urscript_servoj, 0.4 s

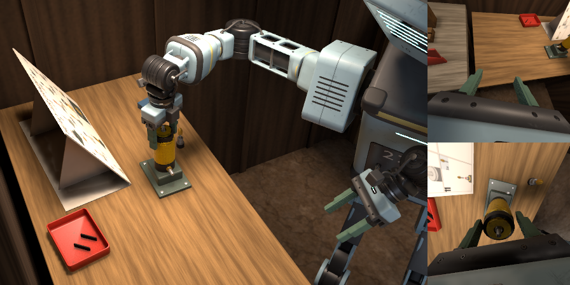R joints -46 64 80 108 -95 98 -91, 249 -634 155, 0 0 -100, -99 11 0, 72. L joints 136 5 -102 130 50 -62 -88, 343 -127 226, 45 -55 -70, -78 -63 -1, 68. Torso joints 414. Base. Camera 1080 -54 1078, -65 -34 -68, -49 87 4
servoj([-0.8104, 1.1211, 1.3894, 1.8804, -1.6653, 1.7043, -1.5951]) # right
rq_move(88) # right
servoj([2.3768, 0.0799, -1.7848, 2.2765, 0.8660, -1.0877, -1.5346]) # left
rq_move(97) # left
set_torso([0.414])
set_base([0.000, 0.000, 0.0000])

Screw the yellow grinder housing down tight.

servoj([-0.8391, 1.1243, 1.4126, 1.8824, -1.6551, 1.6968, -2.0619]) # right
rq_move(191) # right
servoj([2.3821, 0.0811, -1.7804, 2.2776, 0.8715, -1.0890, -1.5367]) # left
set_torso([0.413])
